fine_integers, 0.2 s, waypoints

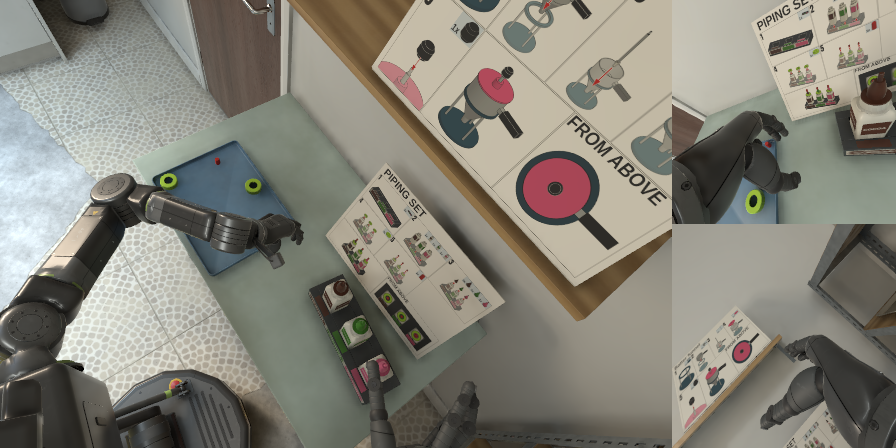R 530 -121 553, 63 77 11, 73 -63 26, 96, tips 15 -12 123, 21 106 124, 4 106 125, -13 107 122, -28 104 102. L 524 256 144, 7 -18 -98, -92 -40 1, 60, tips 15 -11 124, 24 -86 125, 6 -86 125, -10 -40 66, -21 -39 59. Base. Camera 359 -83 1067, 30 34 -89, 88 -45 13
53044,-12100,55309,-15380,-9975,-19533,9600,1495,-1204,12306,2112,10566,12423,395,10635,12532,-1255,10670,12162,-2814,10437,10222,52417,25576,14364,25294,-16561,2349,5954,1495,-1130,12435,2386,-8562,12550,618,-8607,12521,-991,-3994,6567,-2143,-3919,5947,0,0,0

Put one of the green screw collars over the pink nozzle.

53039,-12080,55311,-15386,-9954,-19536,9600,1492,-1200,12307,2113,10562,12425,393,10631,12533,-1256,10666,12164,-2815,10434,10224,50005,30180,12002,25532,-16894,1563,6104,1497,-882,12436,2388,-8529,12549,604,-8565,12519,-992,-4023,6644,-2092,-3927,5926,-2,-6,-1
